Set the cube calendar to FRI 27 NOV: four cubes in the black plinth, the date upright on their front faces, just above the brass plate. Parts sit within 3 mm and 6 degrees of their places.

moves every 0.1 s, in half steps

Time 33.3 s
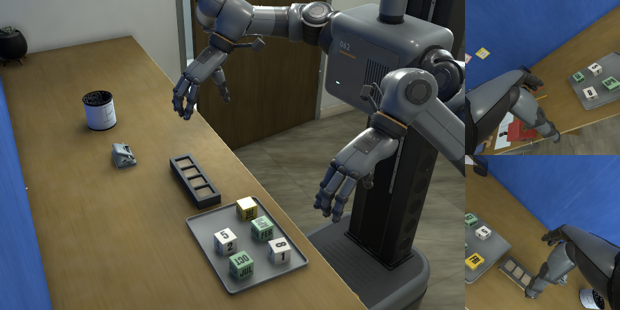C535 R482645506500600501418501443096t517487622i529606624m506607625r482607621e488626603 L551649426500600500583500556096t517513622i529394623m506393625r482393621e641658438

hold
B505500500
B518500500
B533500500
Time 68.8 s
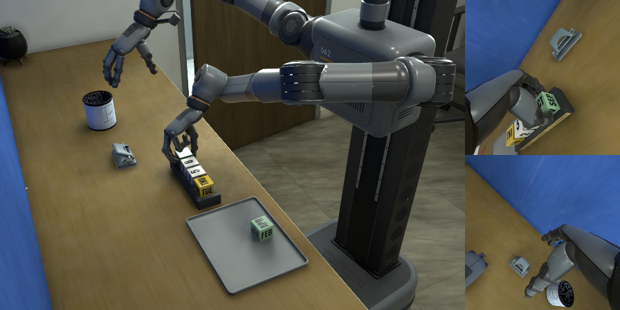C535 R432645547501600501418501443096t517487622i529606623m506607625r482607621e498613635 L464697528512596475590500543039t517482624i526427625m506427625r487458557e536620483

L501476502t500502500i500498500m500498500
L501450502t500506500i501492500m500493500r500501502
L503424501t500511500i501488500m500488500r500501505
L512410508501500502500t500509500r500502507
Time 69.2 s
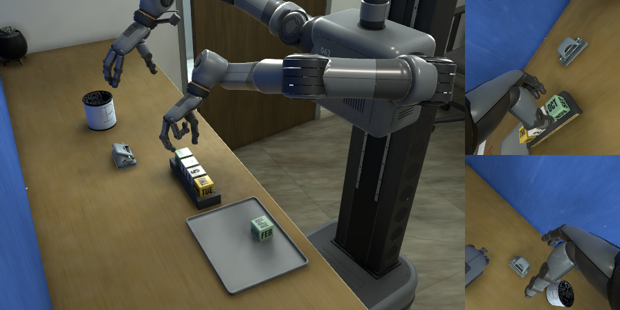C535 R432645547501600501418501443096t517487622i529606623m506607625r482607621e498613635 L464685529511596475590500543055t516490624i527418625m506418625r487459560e536615481

L528412518503500503500r500501506e512450483
L550430532511500504500t500501500r500500505e512456479
L563450542513500505500r500500503e512470477
L555474534511500504500
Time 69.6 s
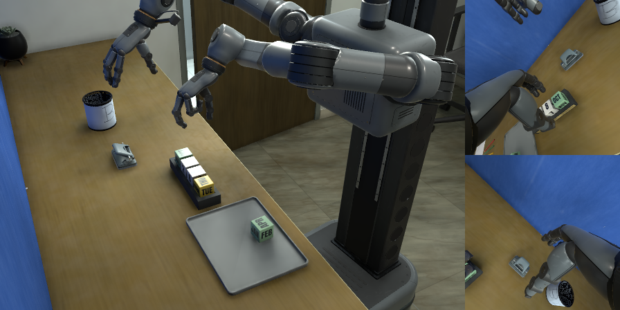C535 R433645547501600501418501443096t517487622i529606623m506607625r482607621e498612635 L475671536507598482591501542062t516492624i527415625m506414625r487460566e539606476

L537492523506500504500
L517500512
hold
L501502502501500497500
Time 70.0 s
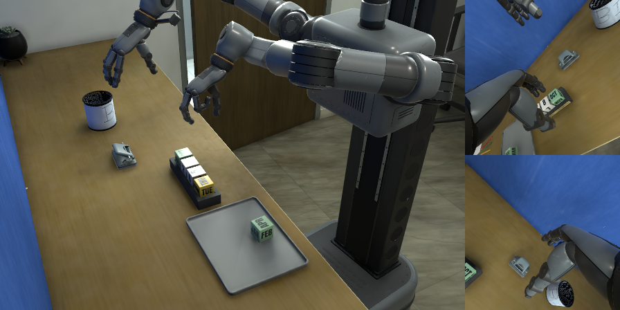C535 R432645547501600501418501443096t517487622i529606623m506607625r482607621e498612635 L478671538506599484590501543061t516492624i527415625m506414625r487460566e539605475

hold
L502500499
hold
hold
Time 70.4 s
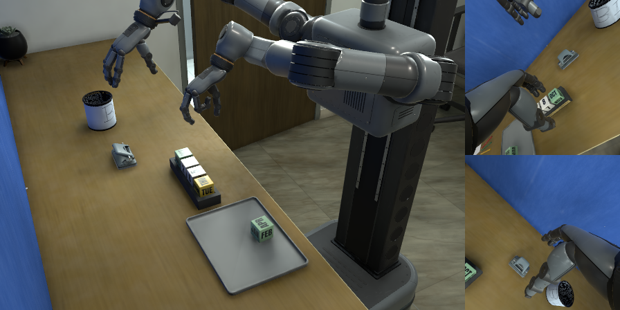C535 R433645547500600501418501443096t517487622i529606623m506607625r482607621e498612635 L479671538507599485590500543061t516492624i527415625m506414625r487460566e539605475

hold
hold
hold
hold
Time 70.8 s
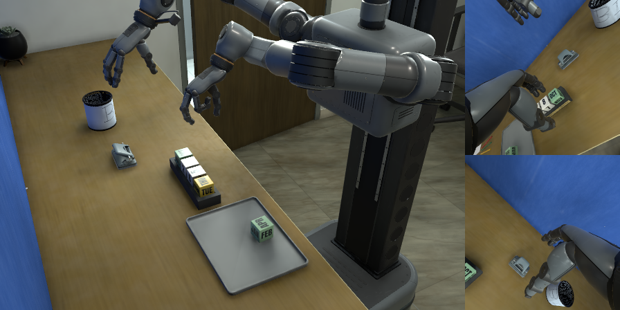C535 R433645547500600501418501443096t517487622i529606623m506607625r482607621e498612635 L479671538507599485590500543061t516492624i527415625m506414625r487460566e539605475

done
